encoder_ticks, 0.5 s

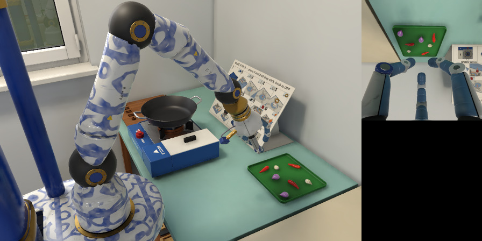R joints 2 18 6 118 -13 13 -45, 577 29 190, 51 1 -86, 41 88 26, 30, tips 0 -23 147, 20 12 146, -20 11 146. Torso joints 525. Base. Camera 55 -609 738, 32 81 -50, 92 -39 -5
2066,2253,2118,3393,1896,2200,1532,30,0,-23,147,20,12,146,-20,11,146,525,0,0,2048

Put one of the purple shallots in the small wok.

2080,2311,2139,3305,1912,2299,1508,38,0,-27,147,24,14,146,-24,14,146,525,0,0,2048
